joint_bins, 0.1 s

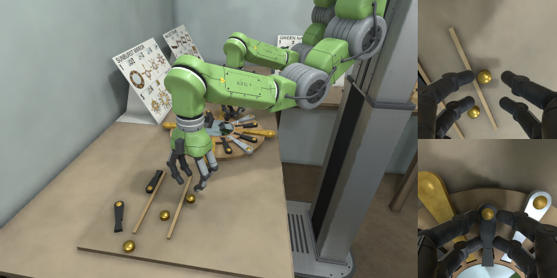R joints -30 -22 39 91 127 139 -2, 360 -38 864, 0 0 -100, -93 37 0, 17, tips 19 -16 146, 18 18 146, -18 13 145, -18 -14 145. L joints 35 -9 48 68 52 -137 -4, 420 430 892, 0 0 -100, -93 37 0, 30, tips 19 23 146, 18 -23 147, -18 -24 147, -18 24 147. Torso joints 774. Base. Camera 297 903 1304, 15 -84 -52, -99 -17 0

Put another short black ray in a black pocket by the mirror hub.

128 128 126 128 130 126 130 5 128 128 128 128 128 128 128 128 128 128 128 128 128 128 128 128 128 128 128 61 128 128 128 128 128 128 128 128 128 128 128 128 128 128 128 128
